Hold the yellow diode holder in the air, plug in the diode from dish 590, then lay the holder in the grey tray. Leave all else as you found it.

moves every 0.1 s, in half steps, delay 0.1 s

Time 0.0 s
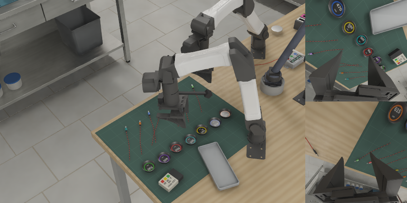C544 R542777570503600503481504402075 L511775503501600500480501402075

hold
L498502502500496500500
L496506508498492502495
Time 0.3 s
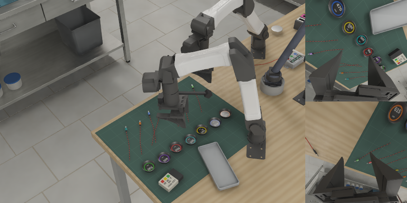C544 R542777570503600503481504402075 L511775503501600500480501402075

L490510512496482504500
L484514520496472506497
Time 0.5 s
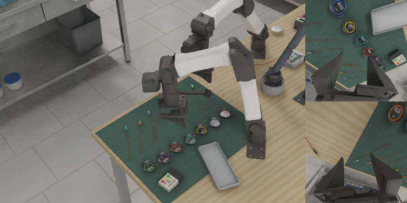C544 R542777570503600503481504402075 L510775504499600499485499401070

L482516524494464508500
L480516524494460510496
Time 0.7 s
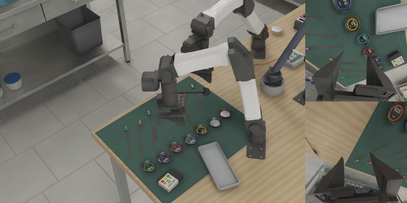C544 R542777570503600503481504402075 L509776506497600498497498400067

L480516524494460510500
L480518524494460510496
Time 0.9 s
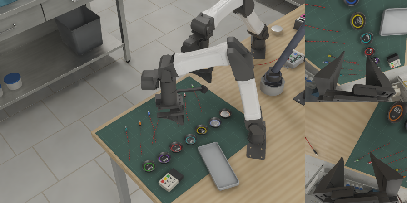C544 R542777570503600503481504402075 L506778508494600495510496401063

L480518526494460510500
L478518528494458510496
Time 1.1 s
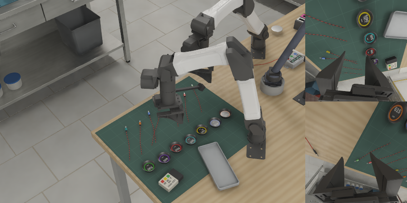C544 R542777570503600503481504402075 L505779511491599492523495403059

L476516530494460510500
L474514532494460510497
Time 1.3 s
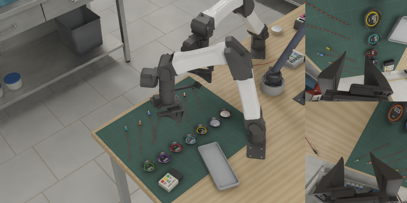C544 R542777570503600503481504402075 L503780513490599490533494406055

L470512534494460512500
L468512536494460512496
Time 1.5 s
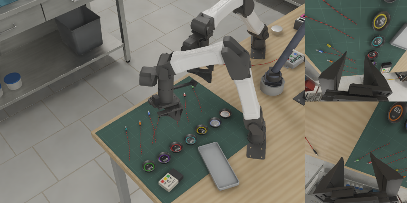C544 R542777570503600503481504402075 L501781516488598486546493411052

L468512536494460512500
L468512538494460512496
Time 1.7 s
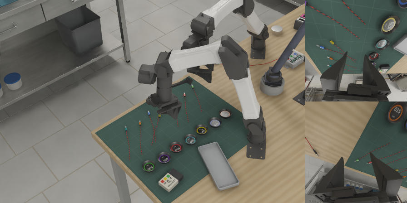C544 R542777570503600503481504402075 L497783520486597482560494420048

L470512538494460512500
L470514538494460510496
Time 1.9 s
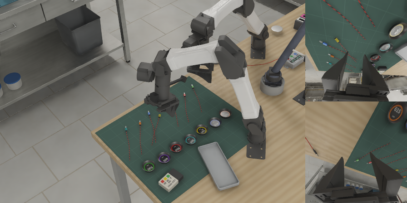C544 R542777570503600503481504402075 L494784523485596478570495429044

L470514538494460510500
L470514536494460510497
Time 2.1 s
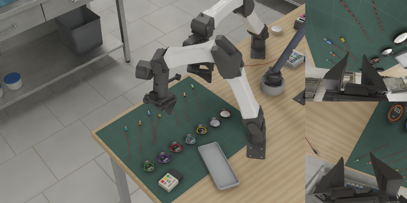C544 R542777570503600503481504402075 L491785527485596475579496439040

L474512534494460510500
L476512530494460510496
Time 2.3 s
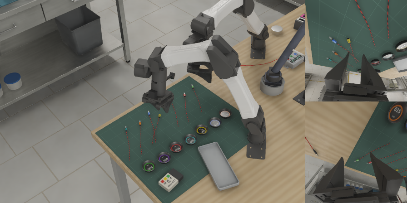C544 R542777570503600503481504402075 L489786529485595472585498448037

L478512526492460510500
L482514520492460510497
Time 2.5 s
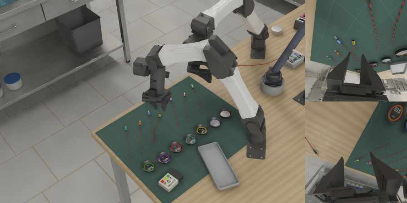C544 R542777570503600503481504402075 L487787533486593467593500463033

L486516516494468508500
L492516510496478506500
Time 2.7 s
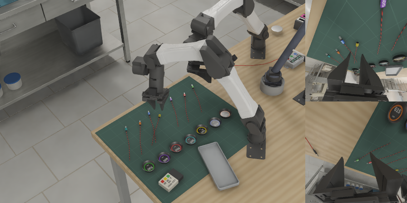C544 R542777570503600503481504402075 L485788534488593464596502472030

L496512504498486504500
L498506502
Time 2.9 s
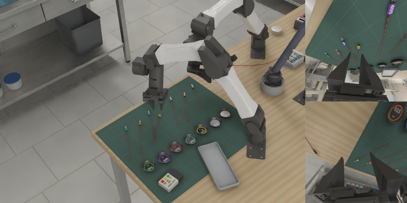C544 R542777570503600503481504402075 L484790535488592463598504479030

hold
hold
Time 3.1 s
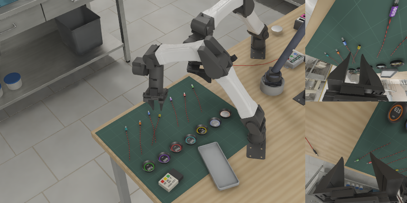C544 R542777570503600503481504402075 L484790535488592463598504480030

hold
L504508496500498498496
L506514492500498498492
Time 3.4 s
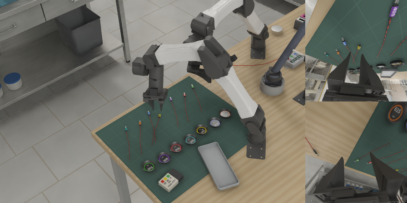C544 R542777570503600503481504402075 L484790535488592463598504480030

L510524492
L510530492
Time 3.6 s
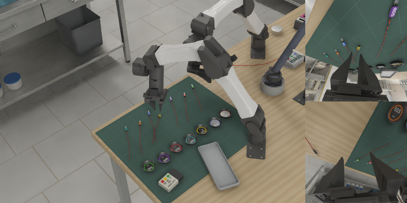C544 R542777570503600503481504402075 L485791534489592463598504480022

L504530490
L500524490498498500500
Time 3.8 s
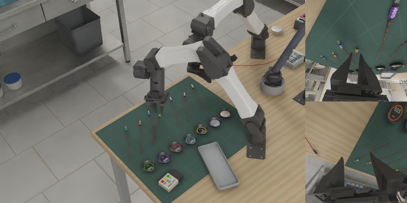C544 R542777570503600503481504402075 L486794533490592462598503480022

L498516492
L498512494
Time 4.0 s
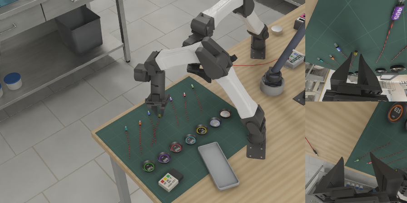C544 R542777570503600503481504402075 L486797533490592462598503481022

hold
hold
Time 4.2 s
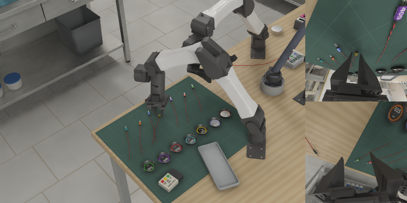C544 R542777570503600503481504402075 L486798532490592462598503481022

hold
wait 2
L500506496500500500495
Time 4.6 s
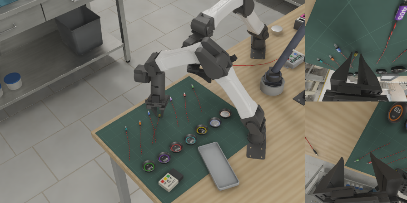C544 R542777570503600503481504402075 L486798532490592462598503481022

hold
L502506496498500498495
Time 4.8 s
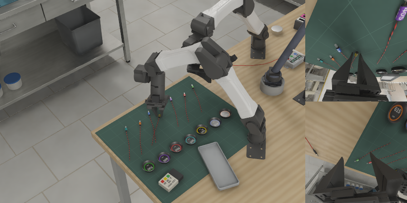C544 R542777570503600503481504402075 L485798532489592462598504481017

hold
L502506494498500498496
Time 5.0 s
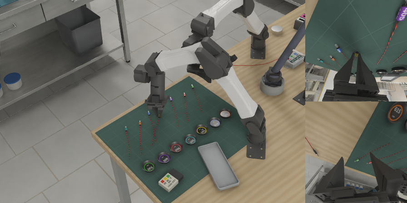C544 R542777570503600503481504402075 L486798532489592462598503481014

hold
L502506494498500498497
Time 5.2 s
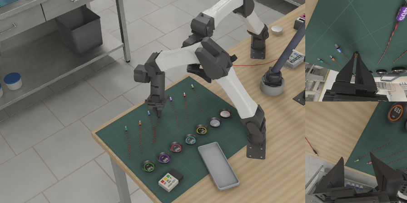C544 R542777570503600503481504402075 L485798533489592462598504481009

hold
hold
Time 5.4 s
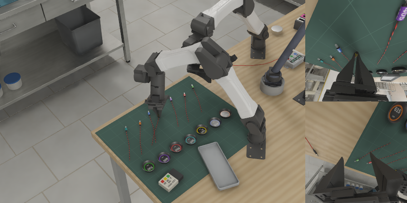C544 R542777570503600503481504402075 L486798532489592462598504481007

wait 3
R498500494500496504500 L506500512500500498500
R498502484498492508495 L510490528504502498500
R492506474496484516500 L507472548512504502500
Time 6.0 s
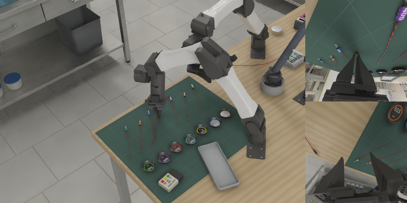C544 R542777570502600503483504402075 L486797534490592463598503481007

R488512462494478522495 L505456560520508506500
R489516456494472526500 L501444556528510510500
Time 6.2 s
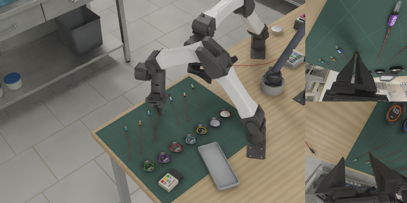C544 R541778568498600502486502401070 L487796537489593465598504480007

R491516454494470526495 L495438544532510510500
R491516450494470528500 L494436534532510512500
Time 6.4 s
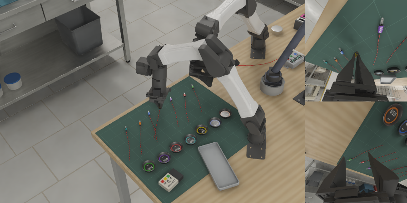C544 R540780562488599499497498400060 L487790543485596476597510477007

R489516446494470528495 L492438524532512512500
R487520440494470528500 L490442512530510512500
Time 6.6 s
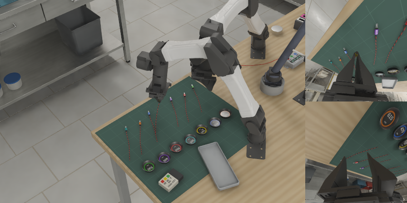C544 R539782559482598496504497400060 L486786546481597484596514475007

R485522436494468526495 L488444506530510514500
R483524428496468524500 L490446506528510516500
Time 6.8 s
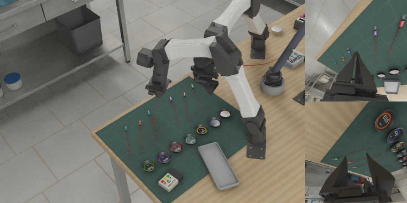C544 R538784552472595490517495402050 L485779547476597496594522474007

R481526422496468524494 L492446508528512516500
R477524416498468524500 L494448510526512518500
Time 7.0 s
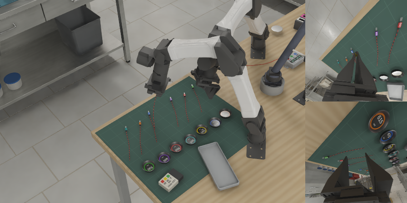C544 R536785545466593485527495404044 L484774548471596506592529473007

R475518412498466524495 L498452514524510520500
R473514408496466524500 L504454522524510520500
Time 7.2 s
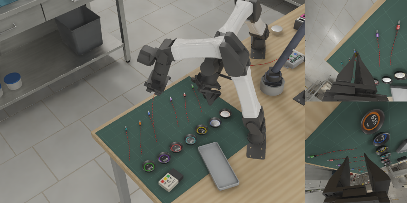C544 R534787537461590481537496407039 L483770549466593515589537472007

R475512408496466524494 L508456532524510520500
R477516414496466522500 L508454532522510522500
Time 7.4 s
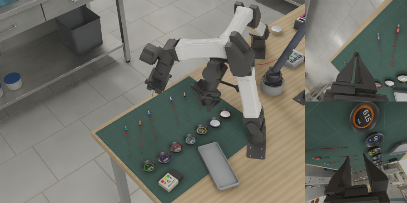C544 R532788531457587476545497411039 L484767551462590521586543472007

R479518426496468520497 L506454530518508522500
R485520448498474516500 L506462528514506518500
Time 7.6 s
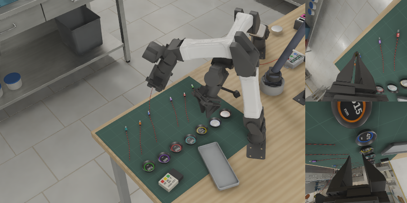C544 R530790520454583468557500418030 L484762554456584530581552473007

R490516466500484512500 L504472520510504514500
R494512482500490506500 L504484510
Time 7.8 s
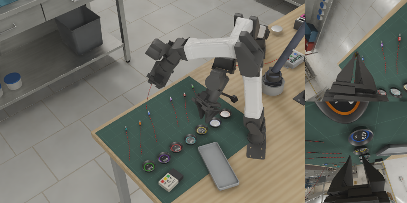C544 R528791517453581465562502422030 L485759556452581533578557474007

R498506490 L502492504
L502496504
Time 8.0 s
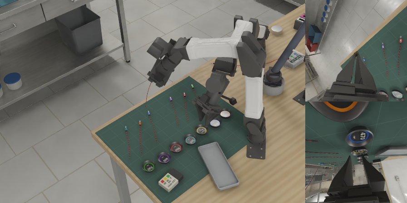C544 R527792515452579463565504424030 L485757557450579535576559474007

hold
hold
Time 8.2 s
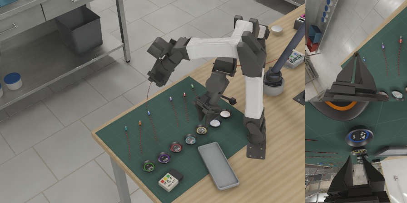C544 R528792515452579463565504424030 L485757557450579535576559474007

hold
hold
